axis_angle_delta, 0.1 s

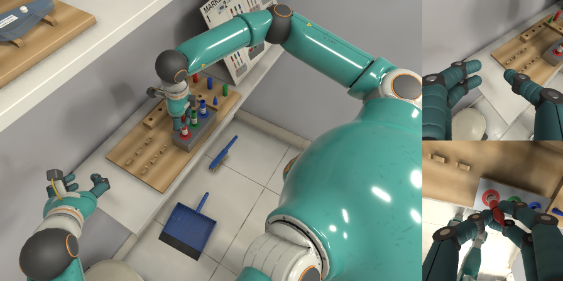R 496 67 126, 10 -10 -99, 50 -86 14, 0, tips 0 -7 144, 12 15 147, -12 1 143. L 474 372 222, 70 -43 -57, -54 -84 -2, 29, tips 0 24 145, 12 -23 146, -12 -22 146. Base. Camera 64 391 790, 40 -41 -82, -73 -69 -2

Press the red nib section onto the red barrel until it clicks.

right position: 0.0 0.0 0.0; rotation: 0.09 1.00 -0.03 0.3; gripper: 0.3; thumb: 0.0 -0.3 0.0; index: 0.0 0.3 0.0; middle: 0.0 0.3 0.0
left position: 0.0 0.0 0.0; gripper: 2.9; thumb: 0.0 0.0 0.0; index: 0.0 -0.1 0.0; middle: 0.0 0.0 0.0
